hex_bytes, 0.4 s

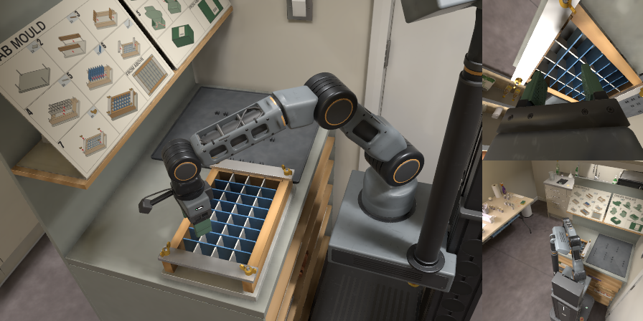R -188 801 695, 0 100 0, -49 0 87, 60. Base. Camera 968, -7 67 74, 99 10 0

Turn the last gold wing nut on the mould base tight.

done
